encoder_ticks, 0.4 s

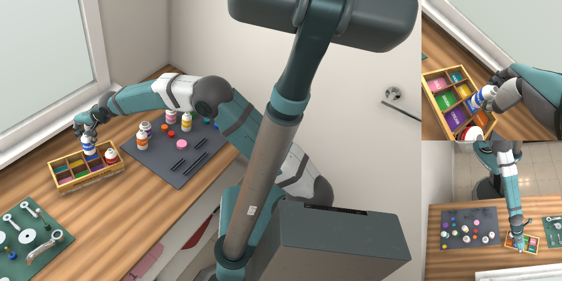R joints -67 53 74 17 9, 319 669 131, -8 4 -100, 50 87 0, 33, tips 15 22 124, 24 70 125, 7 71 125. Torso joints 656. Base. Camera -402 282 1013, 67 -3 -75, 8 -99 11
1283,2646,2886,2237,2149,33,15,22,124,24,70,125,7,71,125,656,0,0,2048

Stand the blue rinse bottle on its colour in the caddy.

1282,2652,2888,2228,2141,18,16,32,122,24,64,125,6,66,123,656,0,0,2048
